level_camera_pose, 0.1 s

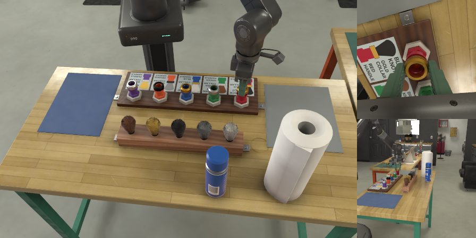R 163 708 705, -1 100 0, -30 0 -95, 35. Camera 1566, -5 77 64, 100 6 0
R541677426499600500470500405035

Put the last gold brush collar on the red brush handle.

R541678426500600500453500412027
